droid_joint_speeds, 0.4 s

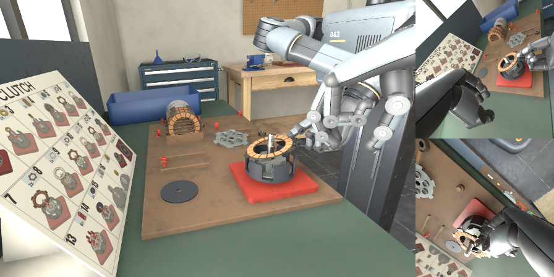R joints 96 1 -91 91 53 -96 -57, 501 184 109, 97 -19 -15, -15 0 -99, 0, tips 25 41 124, 24 55 124, 6 35 76, -12 33 68. L joints 36 77 -13 97 105 -82 -34, 571 355 184, 0 1 -100, -53 85 1, 26, tips 16 -26 124, 25 -68 125, 6 -68 125, -13 -40 66. Torso joints 579. Base. Camera 849 542 310, -35 -86 -38, -92 40 -6

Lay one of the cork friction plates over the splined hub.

[-0.01, -0.11, -0.19, -0.07, -0.09, -0.01, 0.00, 1.00, 0.000, 0.000, 0.000, 0.000, 0.000, 0.000, 0.000, 0.000, 0.000, 0.000, 0.000, 0.000, 0.00, 0.00, 0.00, 0.00, 0.00, 0.00, 0.00, 0.73, 0.000, 0.000, 0.000, 0.000, 0.000, 0.000, 0.000, 0.000, 0.000, 0.000, 0.000, 0.000, 0.000, 0.000, 0.000, 0.000]
